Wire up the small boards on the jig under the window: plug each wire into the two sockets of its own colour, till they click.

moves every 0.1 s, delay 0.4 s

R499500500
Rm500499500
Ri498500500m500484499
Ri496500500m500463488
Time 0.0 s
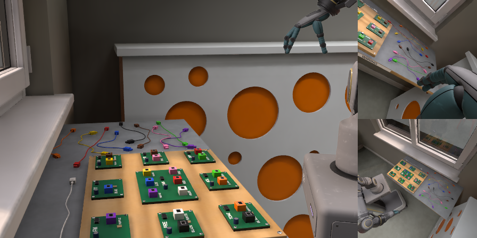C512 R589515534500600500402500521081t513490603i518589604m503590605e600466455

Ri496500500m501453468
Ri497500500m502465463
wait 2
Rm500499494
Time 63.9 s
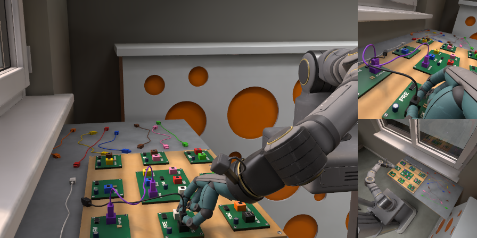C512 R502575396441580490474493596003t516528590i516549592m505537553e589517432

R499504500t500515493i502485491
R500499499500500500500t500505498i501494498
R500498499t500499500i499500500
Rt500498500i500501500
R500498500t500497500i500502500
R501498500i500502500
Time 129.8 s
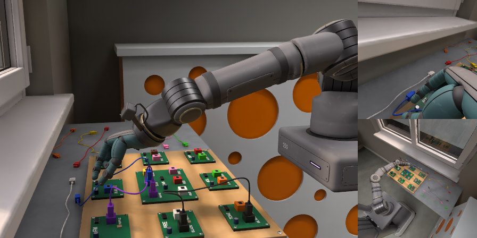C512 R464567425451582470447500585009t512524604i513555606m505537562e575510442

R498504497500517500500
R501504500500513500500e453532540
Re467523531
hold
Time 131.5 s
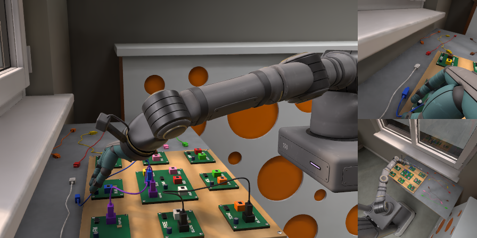C512 R462570424445582485475501597009t512524604i513555606m505537562e563523446

R498506503500480500500
R497508502500483500500
R497508502500486500500
R497505501500490500500
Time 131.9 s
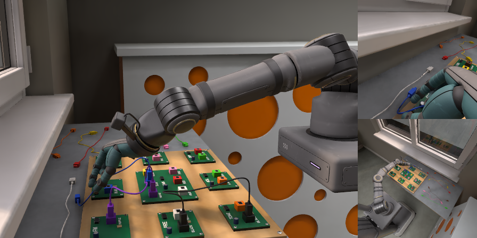C512 R462570424450582472451501587009t512524604i513555606m505537562e572514442

hold
hold
R500500501i500499500
hold
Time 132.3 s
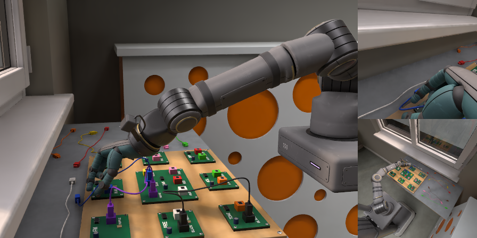C512 R462572424457582463435500576009t512524604i513555606m505537562e572509443

hold
Rt500502500i500496499
Rt500504500i500494500
hold
Rt501504500i501495500
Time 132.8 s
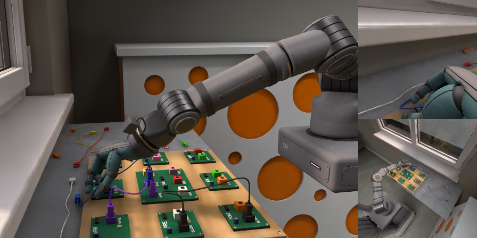C512 R461573424459582461431500573008t512524604i513554606m505537562e571508444

Rt501504500i501494499
Rt500504500i501494499
Rt500504500
Rt500504500i501496500
Rt500504500
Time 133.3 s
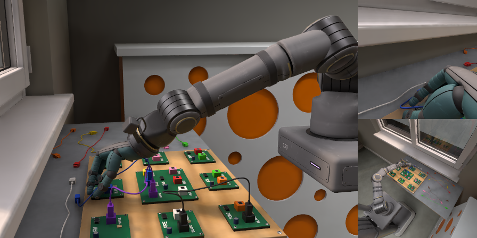C512 R461573424459582461431500573002t512528604i513548606m505537562e571508444

Rt500505500i501496499
Rt499506500i500495499
Rt500507499
Rt500507499i500497499
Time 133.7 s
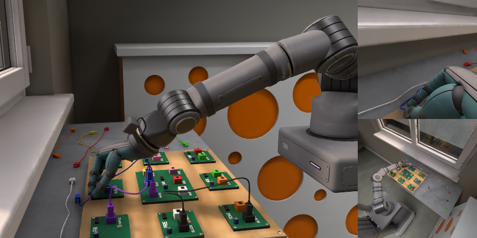C512 R461573424459582461432500573000t513532605i514544605m505537562e571508444

Rt501509497i501494498m500500499
Rt501513495i502489496m500500497
Rt501516494i502486494
Rt501516495m500500497
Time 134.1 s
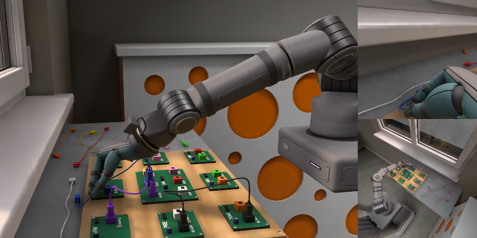C512 R461573424459582461432500573000t513534606i514542605m505537562e571508444

Rm500500497
hold
Ri499491496m500500497
hold
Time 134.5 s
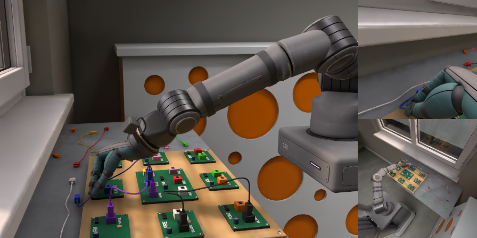C512 R461573424459582461432500573000t512536605i516542605m505537560e571508444

Rm500500497
R500498501t507513496i502489495
R500493503
R501486505m500500498
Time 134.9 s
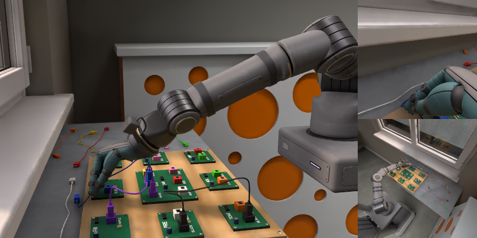C512 R461573424459582461432500573000t509540604i517538604m505538558e571508444

R502478507
R503473509
R503472513
R504473517
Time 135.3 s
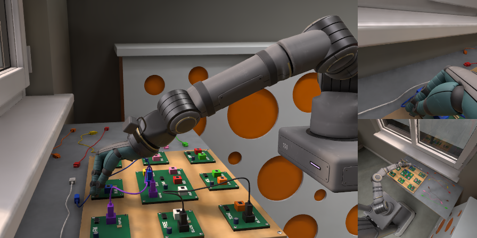C512 R461573424459582461431500573000t507539604i515537604m505539557e571507444

R505478522
R506485526
R506491530t506497500i499505501m500498499
R506497532t505497500m500497502
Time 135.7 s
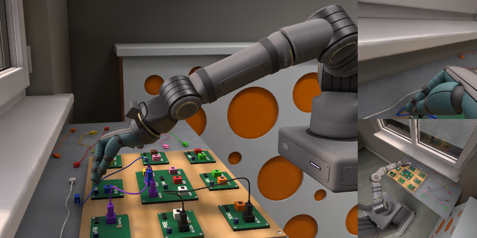C512 R462566426459582461431500573000t507540604i515537604m505539556e573502445

R506499533i500504501m500498503
R507501533t505502499i501499500
R507504532m500500501
R507509531m500500499
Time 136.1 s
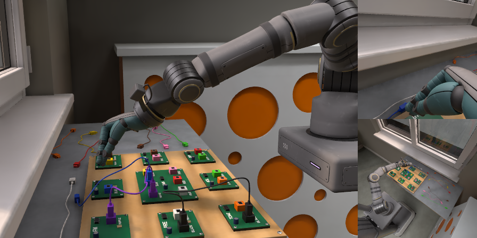C512 R464560433459582461432500573000t507539604i515538604m505539556e575495448

R506515527t504501500
R505520523
R505522518i501501501
R504522514
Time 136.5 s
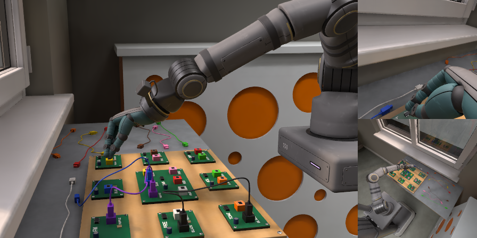C512 R466560443459582461431500573000t508539603i516538604m505537559e575490451

R503516509
Rt502496501i499505502m500500501
R500504502m500500502
Ri500504501m500500503
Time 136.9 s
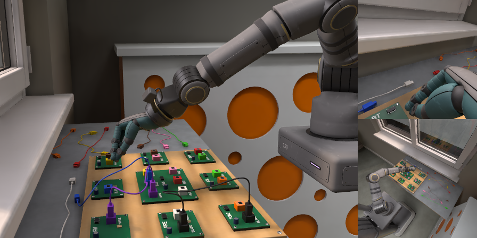C512 R468565450459582461431500573000t508539603i516539604m505537558e574489453

Rt503502499i501499500m500500501
Rm500500499
R500499500
R499495498503499500500t502498500i500501500m501500500
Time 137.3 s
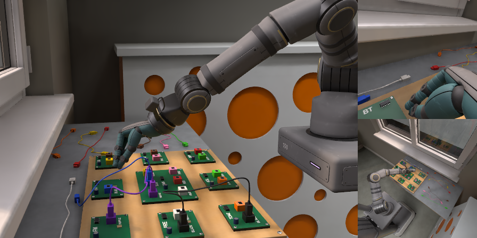C512 R468570452459582461431500573000t508538603i516540605m505537559e573490453

R497490494507497498500t502491501i499508501m500500502
R495483489513495497500t502488501i498513501m500500503
R493478484518493495500t502489501i498514502
R493477479522491495500t501494501i498509500e504508492
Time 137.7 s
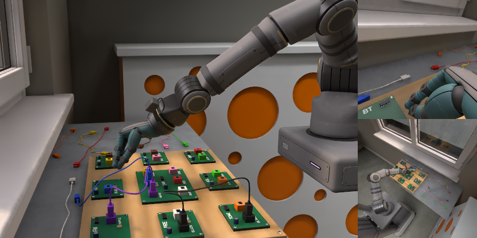C512 R468570452459582461432500573000t509538603i518541605m505537559e573490453

R493479475524490494500i499504499
R494484470525490494500t501500500i499501499
R495490467525491494500
R496495463524491494500i499500500
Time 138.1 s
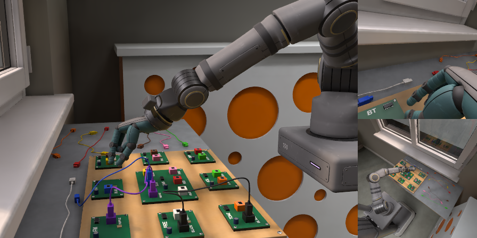C512 R467566450462587468429495570003t510528604i516550606m505537562e574491451

R497498462524490494500t501500500
R497500461524490494500t501500501i499499500
R497502463523490494500
R497508469520492495500i499499500
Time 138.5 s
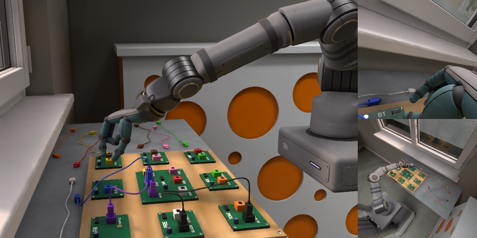C512 R466561442470595487421483559007t511526604i515554606m505537562e574495448

R496515479515494496500
R495520490510496498500
R494522498
R494520503
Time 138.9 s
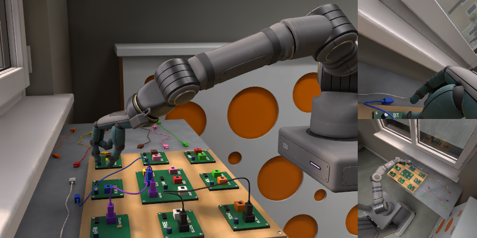C512 R465561431476597509415475546007t512526605i514553606m505537562e570504446

R496518503
R497512503
hold
hold
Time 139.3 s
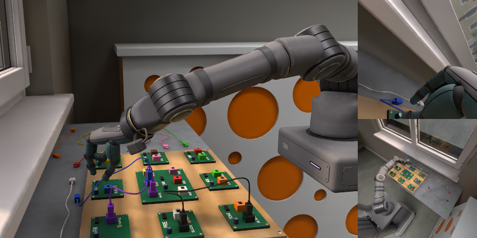C512 R464566426479595521412472537006t512526605i513553606m505537562e566512446

hold
hold
R499501501t500504500i500496500
R499502502t501506500i501494500
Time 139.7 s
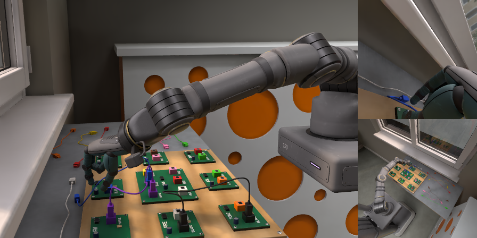C512 R463570427479595522411472537006t512526605i513553606m505537562e564515446

R499503502t501506500i501494500
Rt500506500i501493500
Rt500506499i501494499
Rt500502499i500497499
Rt501507498i501493498m500500499
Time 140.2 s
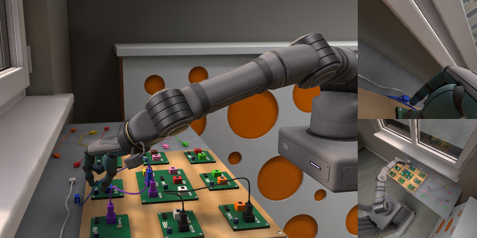C512 R462571427479595522412472537002t512529605i513550606m505537562e564516446

Rt501510496i502489496m500500497
Rt501512496i502488496
R500498501m500500497
R500494501m500500497
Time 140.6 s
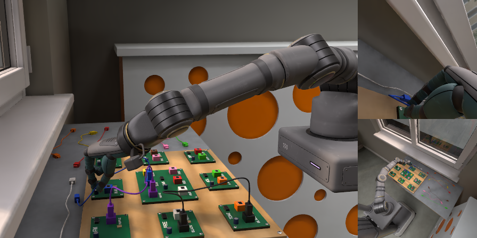C512 R462571427479595522412472537000t513533605i514544606m505537562e564516446

R501488502i502489496
R502482504t500512496m500500497
R504478507
R505476509m500500498
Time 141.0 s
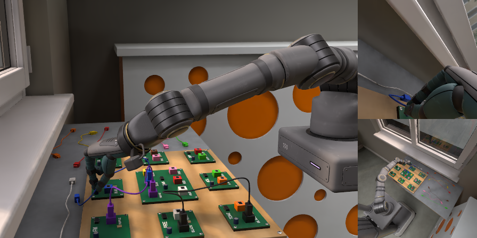C512 R462572427479595522411472537000t514535604i514542605m505537559e564516446

R506476511i500489495m500500498
R507477512t500513495
R506479512m500501498
R505485509t501512496
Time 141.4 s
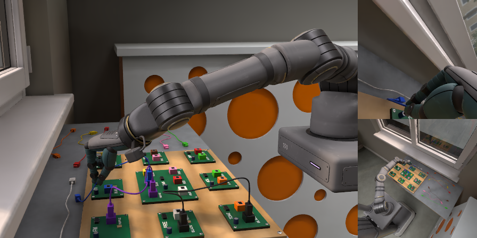C512 R463567428479595522411472537000t514535605i516542605m505537555e565513446

hold
hold
R500498501i501487495
hold
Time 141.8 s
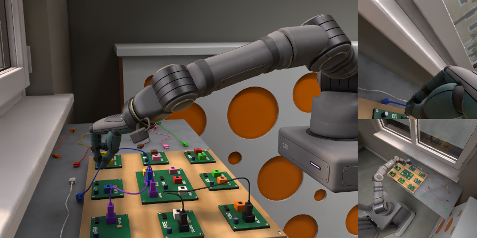C512 R465561431478595522411472537000t513536604i515543605m505537553e569506446

hold
hold
hold
hold
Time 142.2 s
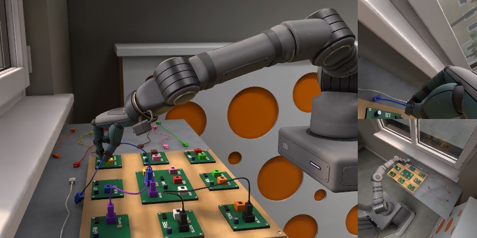C512 R465559432478595522411472537000t513536604i514543606m505538553e570504446

hold
hold
hold
R500498501
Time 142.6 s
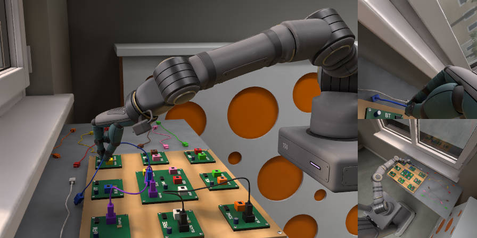C512 R465558432479595522411472537000t512536605i514543605m505538553e570504446

R501492503
R502484505
R504476508
R505471511
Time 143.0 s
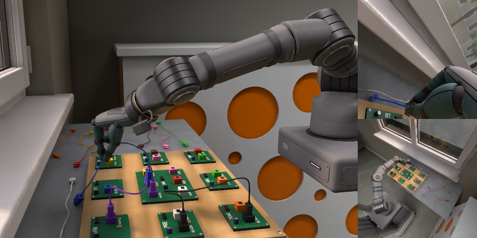C512 R465558432479595522411472537000t512536605i514543605m505538553e570504446

R505471516
R505474521
R505482527
R505490532
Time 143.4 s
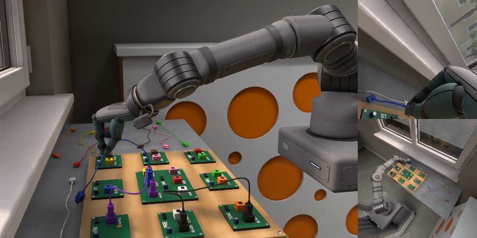C512 R466555433479595522411472537000t512536605i514543605m505538553e571502446

R504498535
R504504536
R504509535
R504513534
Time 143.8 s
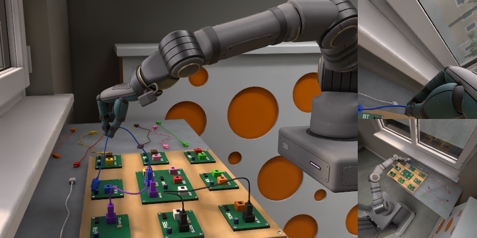C512 R467547438478595522411472537000t512536605i514543605m505538553e574495448

R504518531
R504521529
R504524526
R504526524
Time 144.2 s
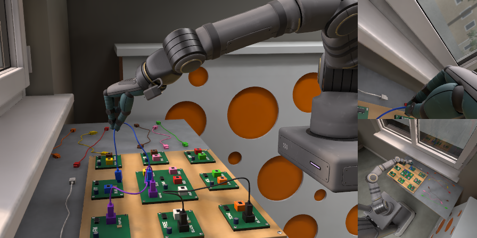C512 R469547448478595522411472537000t512536605i514543605m505538553e577491450

R503529522
R502530519
R501530516
R501527513
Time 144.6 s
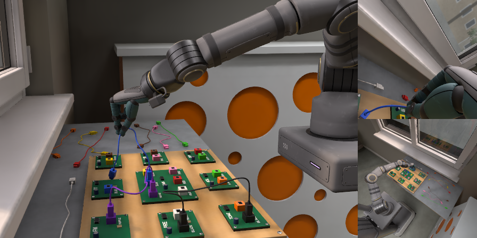C512 R470553457478595522411472537000t512536605i514543605m505538553e578490450

R501519509
hold
hold
R500501501
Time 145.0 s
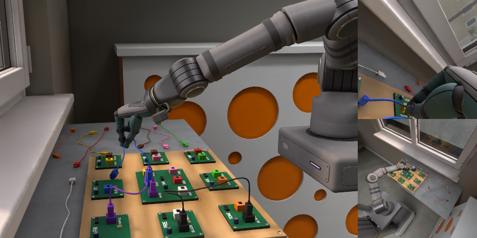C512 R471562462479595522411472537000t512536605i514543605m505538553e577493448

hold
hold
hold
hold
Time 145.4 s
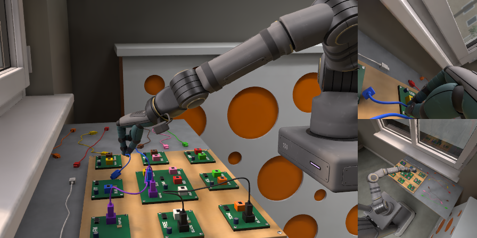C512 R471567465479595522412472537000t512536605i514543605m505538553e576495447

hold
hold
hold
hold
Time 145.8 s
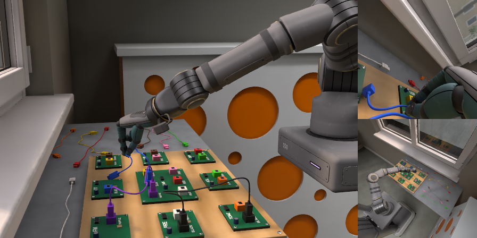C512 R471567464479595522411472537000t512536605i514543605m505538553e576495447

hold
hold
hold
hold
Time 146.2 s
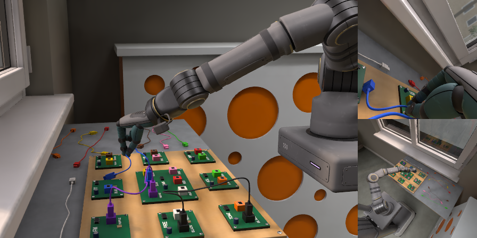C512 R471567464479595522411472537000t512536605i514543605m505538553e576495447

hold
Rt501506497i501494497m500499502
Rt501496499i500504500m500498506
Rt501488500i499512500m500499506
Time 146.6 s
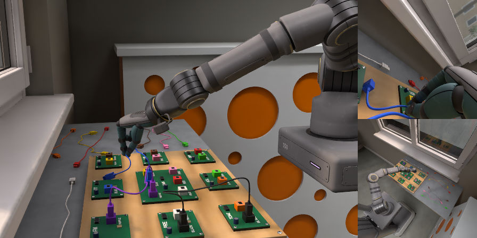C512 R471567464479595522411472537000t512536605i514543605m505538553e576495447

Rt501487500i499513500m500500505
Rt500490500
Rt499496500m500500502
Rm500500502
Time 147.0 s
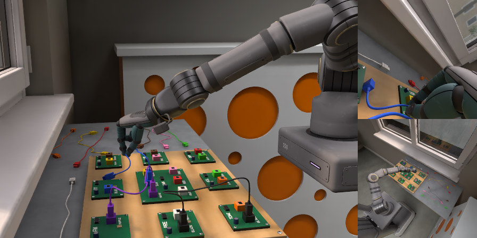C512 R471567464479595522411472537000t512535604i514543605m505537555e576495447

Rm500500502
Rm500500502
R500499500
R500497497
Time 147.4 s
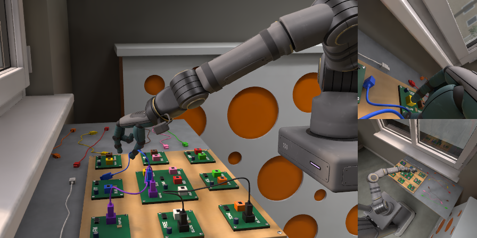C512 R471567464479595522411472537010t513523604i513556605m505537560e576495447

R501494493
R503488489
R506482487i500499500
R508475487
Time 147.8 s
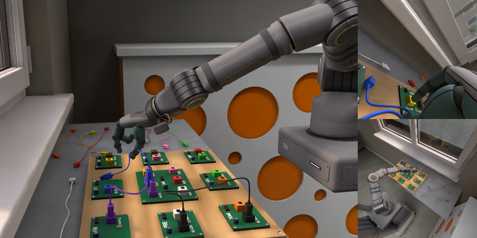C512 R471567464479595522411472537011t512523604i513556605m505536562e576495447

R509470489
R509470491
R508473493
R506482496
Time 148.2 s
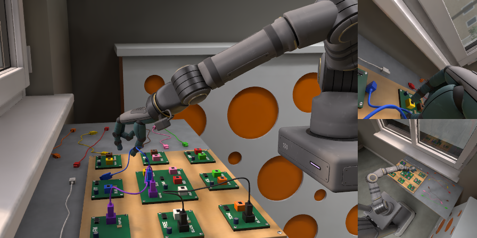C512 R472563461478595522411472537011t512523604i513556605m505536562e578494447

hold
R501496500
hold
hold
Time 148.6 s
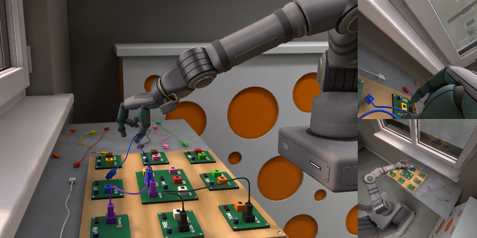C512 R475555458478595522411472537010t512523604i513556605m505536562e582489449

hold
hold
hold
hold
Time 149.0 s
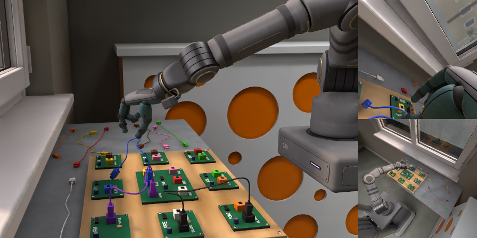C512 R475553458479595522411472537010t512523604i513556605m505536562e583488449

hold
hold
Rt500498501i499503501
Rt500490502i499512502
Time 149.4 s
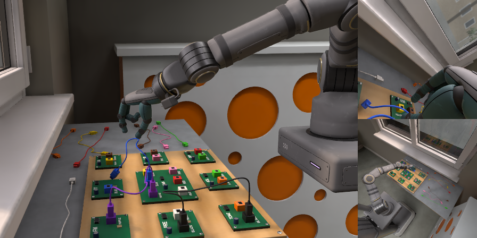C512 R475553457479595522411472537010t512523604i513556605m505536562e583488449

Rt500478501i499523501
Rt500472499i500526499
Rt501476497i501521496
hold
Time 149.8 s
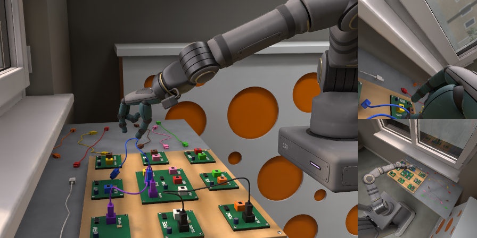C512 R475553458479595522411472537013t512522605i513558606m505536562e583488449

hold
hold
hold
hold
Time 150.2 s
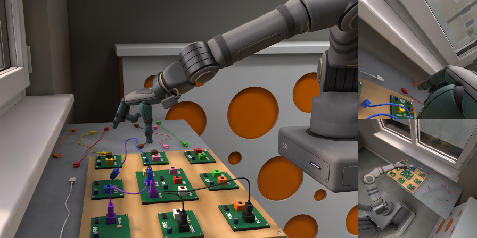C512 R475553458479595522411472537054t513493604i513584605m505536562e583488449

hold
hold
hold
R500492501500499499500t500507501i500498500
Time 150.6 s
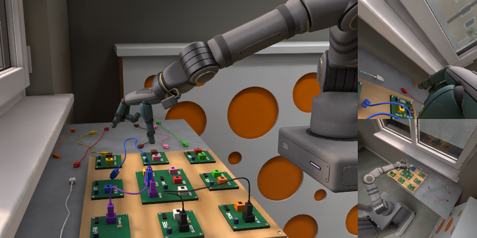C512 R475553458479595522411472537059t513490603i513585605m505536562e583488449

R500484501500497499500t500510499i500493497
R499480501499491497500t500513494i500489491
R499480501499484496500t500513488i500491489
R497484501499479494500t500511488i500492488
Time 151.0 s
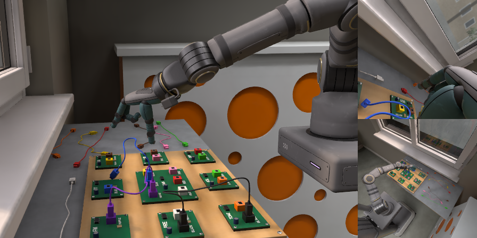C512 R475553458479595522411472537059t513490603i513585605m505536562e583488449

R495487500499476494500t500511492i500491493
R493491498499475493500t501510496i501490496
R491494497498475494500i501491499
R489496496498475494500t500503500i500495500
